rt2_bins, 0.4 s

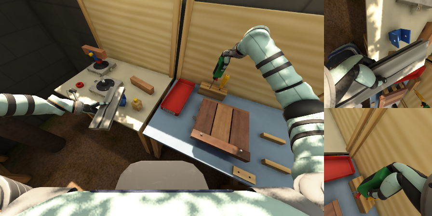R 614 -322 1106, 2 2 -100, 100 -4 2, 36, tips 13 15 104, 17 63 106, 3 63 105. L 437 284 990, 37 -93 -2, 4 0 100, 15, tips 15 -25 104, 21 -52 105, 3 -53 105. Base. Head 0 52. Camera 91 0 1456, 58 0 -82, 0 -100 0

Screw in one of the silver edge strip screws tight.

0 82 146 132 126 127 185 187 128 128 128 128 128 128 128 128 128 128 128 128 128 128 128 255 128 128 128 128 129 127 128 128 128 128 128 128 128 128
